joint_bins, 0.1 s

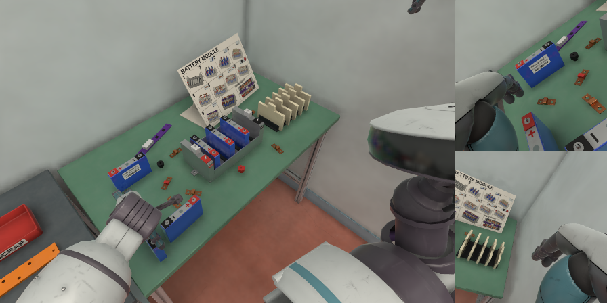R joints 45 88 34 112 94 -104 22, 475 -544 547, 0 0 -100, 100 0 0, 119, tips 21 -13 152, 30 130 154, 6 130 155. L joints 119 90 -101 139 48 -69 71, 538 382 139, 0 0 -100, -98 -22 0, 119, tips 22 37 138, 30 -151 138, 6 -152 139. Torso joints 436. Base. Camera 101 331 850, 58 -32 -75, -50 -87 -2

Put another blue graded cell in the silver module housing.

128 128 128 128 128 128 128 255 128 128 128 128 128 128 128 128 128 128 128 128 128 128 128 128 255 128 128 128 128 128 128 128 128 128 128 128 128 128
